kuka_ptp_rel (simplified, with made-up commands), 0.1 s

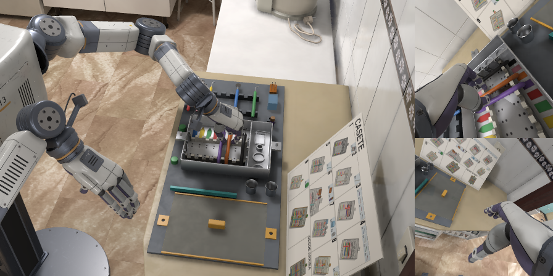R joints 95 48 -68 131 -108 101 -103, 450 -150 268, 0 0 -100, 100 0 0, 96, tips 15 -12 123, 21 106 124, 4 106 125, -13 107 122, -28 104 102. L joints 54 55 -60 108 34 -83 59, 577 311 47, -3 14 -99, -97 -25 -1, 5, tips 15 -33 124, 15 -61 125, 7 -44 72, -10 -41 63, -21 -39 58. Torso joints 686. Base. Camera 840 -688 1078, -22 67 -71, 94 33 2

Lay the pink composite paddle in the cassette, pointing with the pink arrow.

R: PTP_REL {A1 0.03, A2 -0.03, A3 0.00, A4 0.05, A5 0.01, A6 0.04, A7 0.07}
L: PTP_REL {A1 0.68, A2 1.98, A3 0.16, A4 1.69, A5 1.48, A6 -0.26, A7 -0.10}
L: GRIP(5.4)
L: SET_middle({middle_x -0.9, middle_y 0.2, middle_z 0.5})
